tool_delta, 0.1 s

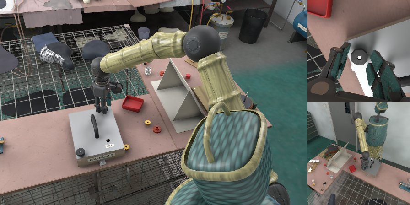R -172 947 946, -1 100 0, -28 0 -96, 46. Base. Camera 1906, 5 69 72, 100 -7 0

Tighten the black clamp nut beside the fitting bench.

R500500501500500499501 B500500500
